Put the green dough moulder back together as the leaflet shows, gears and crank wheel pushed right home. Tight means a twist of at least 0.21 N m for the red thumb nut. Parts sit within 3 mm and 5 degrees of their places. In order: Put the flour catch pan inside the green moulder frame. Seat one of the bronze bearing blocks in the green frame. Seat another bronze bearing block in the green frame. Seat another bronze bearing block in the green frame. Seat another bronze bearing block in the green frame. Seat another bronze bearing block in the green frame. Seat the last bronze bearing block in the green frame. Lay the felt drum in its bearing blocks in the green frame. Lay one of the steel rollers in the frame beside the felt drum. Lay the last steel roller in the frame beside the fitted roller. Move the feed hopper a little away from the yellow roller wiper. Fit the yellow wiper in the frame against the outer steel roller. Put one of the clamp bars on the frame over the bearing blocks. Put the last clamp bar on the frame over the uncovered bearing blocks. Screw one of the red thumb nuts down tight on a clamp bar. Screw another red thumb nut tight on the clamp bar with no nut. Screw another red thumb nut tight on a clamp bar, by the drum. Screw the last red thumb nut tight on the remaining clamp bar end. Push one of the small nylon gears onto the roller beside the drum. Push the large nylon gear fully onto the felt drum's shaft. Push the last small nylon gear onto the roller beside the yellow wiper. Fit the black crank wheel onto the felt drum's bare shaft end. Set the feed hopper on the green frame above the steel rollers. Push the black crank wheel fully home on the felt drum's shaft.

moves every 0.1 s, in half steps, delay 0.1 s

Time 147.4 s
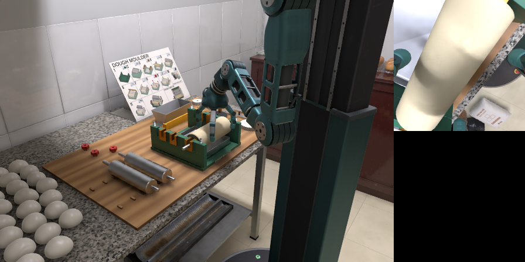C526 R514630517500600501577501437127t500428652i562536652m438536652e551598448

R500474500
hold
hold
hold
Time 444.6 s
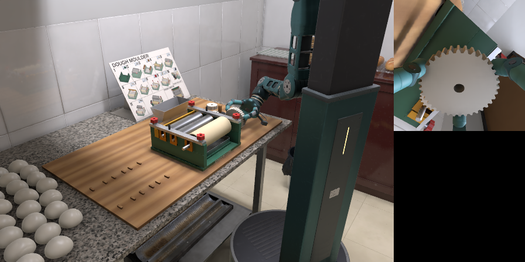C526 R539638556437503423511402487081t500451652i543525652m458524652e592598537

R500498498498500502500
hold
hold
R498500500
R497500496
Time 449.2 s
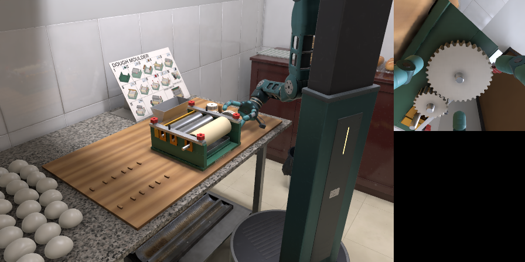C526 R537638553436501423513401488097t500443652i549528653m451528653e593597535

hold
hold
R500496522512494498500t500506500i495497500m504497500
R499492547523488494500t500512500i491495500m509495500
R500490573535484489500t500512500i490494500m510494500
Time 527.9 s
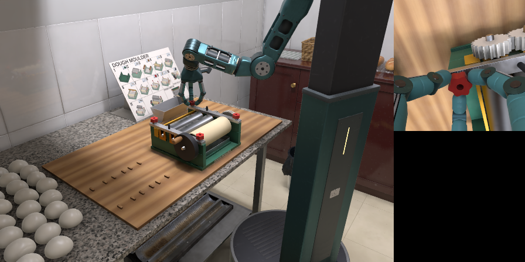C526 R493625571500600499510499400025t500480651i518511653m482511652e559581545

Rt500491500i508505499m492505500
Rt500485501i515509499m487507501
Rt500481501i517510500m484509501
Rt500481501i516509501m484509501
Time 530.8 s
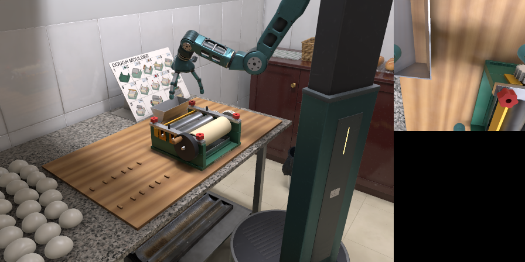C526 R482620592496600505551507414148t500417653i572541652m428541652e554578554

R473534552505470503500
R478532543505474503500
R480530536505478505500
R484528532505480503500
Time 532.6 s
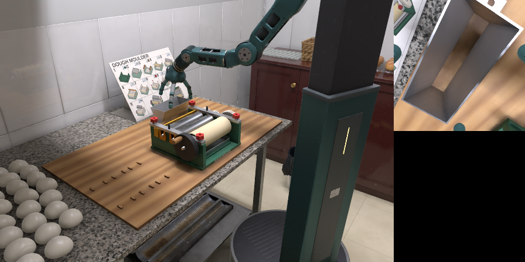C526 R471636611489599508579514440148t500417653i572541652m428541652e549572564

hold
hold
R500510500500502500500
R500520498
R499528496500502500500
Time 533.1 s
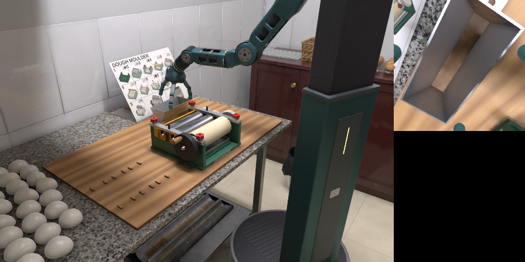C526 R472638611489599508579514440148t500417653i572541652m428541652e549572564

R499534496500502500500
R502536498500502500500
R502532500
R500524500
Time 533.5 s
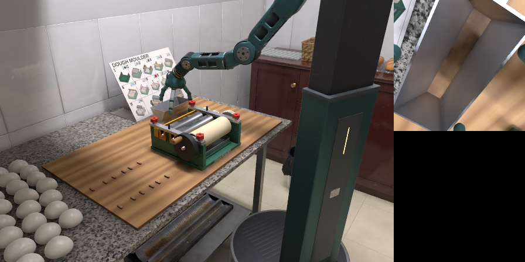C526 R471644610489599508578513439148t500417653i572541652m428541652e548571565

R498516500
R500508500
hold
hold
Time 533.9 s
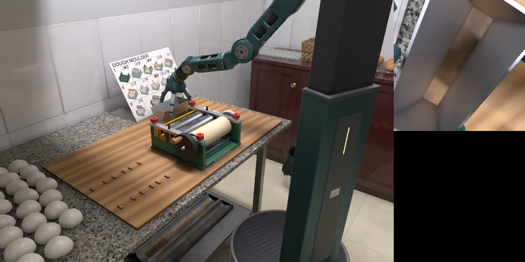C526 R471648610489599508578514439148t500417653i572541652m428541652e546570565

Rt500505500i495497500m505497500
Rt500511500i490494500m510494500
Rt500511500i490494500m511494500
Rt500508500i490494500m510494500
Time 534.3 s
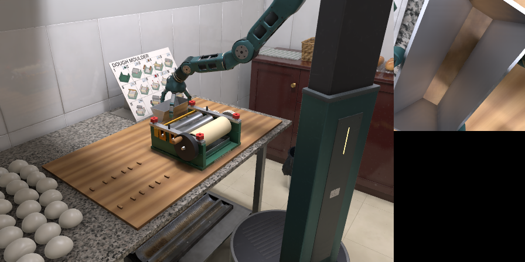C526 R471648610489599508578514439128t500427653i562536653m438536653e546570565

Rt500501500i490494500m510494500
Rt500492500i490494500m510494500
Ri490494500m510494500
Rt500505500i497498500m504498500
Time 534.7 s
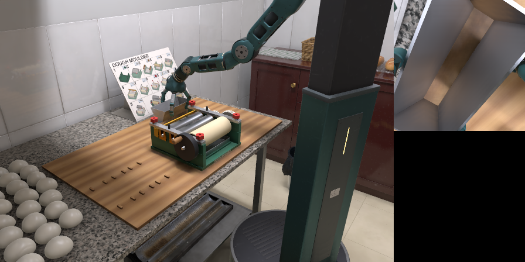C526 R471648610489599508578514439114t500423653i552530653m448530652e546570565

Rt500519501i489493500m512493500
Rt500528500i478487497m523487497
Rt500529499i471483494m529483494
R500500500t500530499i477487495m524486495
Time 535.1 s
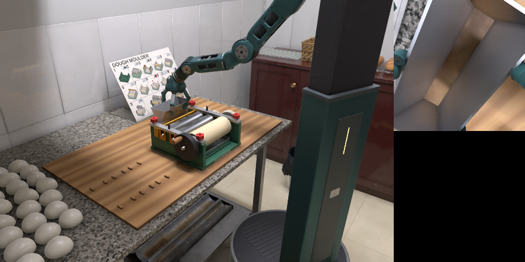C526 R472648610489599508578513439095t500429652i542524652m459524652e546570565

R500492500t500530500
R500480500t500526501i487492497m514492497
R503464493t500521502i493496499m507496499
R511450482t500517502i499499500m502499500
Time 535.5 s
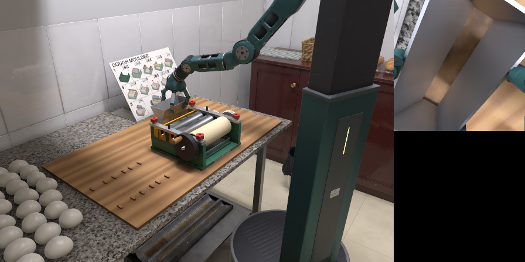C526 R472645610489599508578513439091t500427651i538522651m462522651e547571565

R520438464t500514502i502501501m499501501
R529436448500502500500t500512502i504502501m497502501
R537436436502502500500t500511502
R542436431t500513502i499500500m501499500
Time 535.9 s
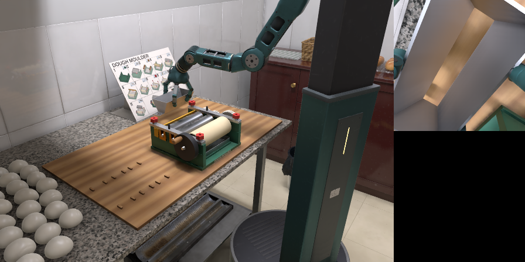C526 R476633601489599509578514438096t500427651i542524652m458524652e555577559

R541434429500502500500t500517502i493496499m507496499
R539434427t500521502i487492498m513492498
R531432429500500500500
R521430429500500500500i490495499m510495499
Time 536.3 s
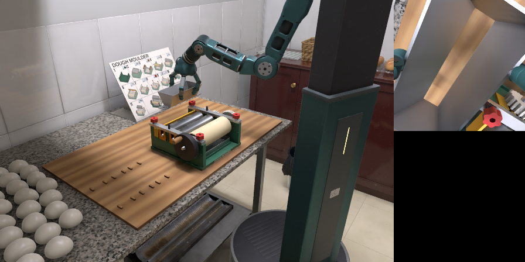C526 R485617584488599510577515438094t500427651i540523652m460523652e566583549

R511434427t500518502i494497500m507496499
R503440420500502500500t500516502i496498500m505498500
R502454414t500515502i497498500m503498500
R507468407i497499500m503499500
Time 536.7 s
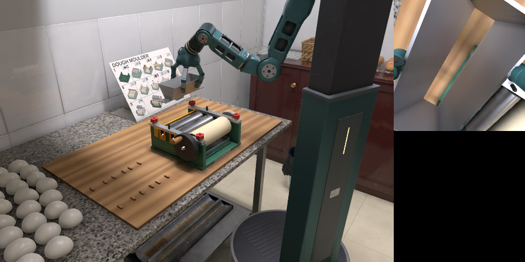C526 R487606570488599510576516437095t500427651i541524652m459523652e566583546

R514484402498502498500
R520498401i496498500m504498500
R522510402t500516502i495497500m506497500
R522520410i494497500
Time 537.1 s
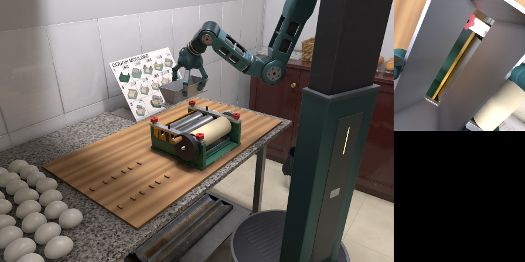C526 R490604549488599510576515436095t500427651i541524652m459524652e566583539

R520528425500502498500
R518528444
R510520466
R503508485i496498500m505497500
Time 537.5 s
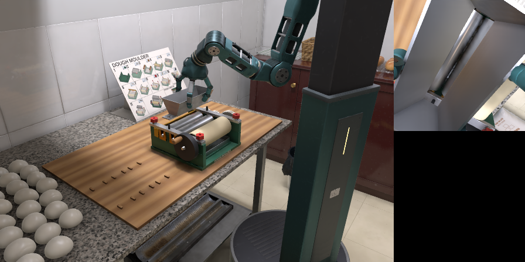C526 R494610535489599510575515436095t500427651i541524652m459524652e570584535

R501500496
hold
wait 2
R500502502498498500500
R500504502
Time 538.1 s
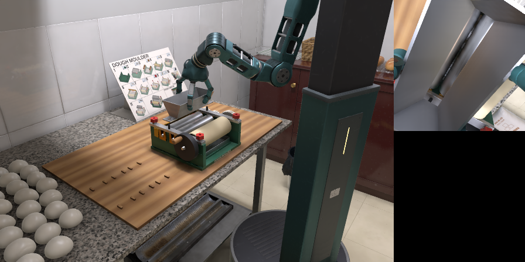C526 R494610533489599509575514436095t500427651i541524652m459524652e571584535

R500506502
R500508500
R500510500
R500508500500498502500
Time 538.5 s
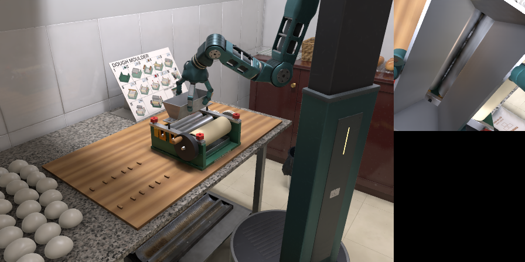C526 R494612534489599508576514436095t500427651i541524652m459524652e572584535

R500508500
R500510500
R500510500
R500510500
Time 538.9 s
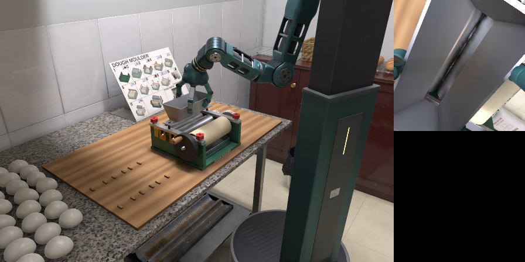C526 R494615534489599508576514437095t500427651i541524652m459524652e573585536

R502510500
R502510500
R502508500
R502508500
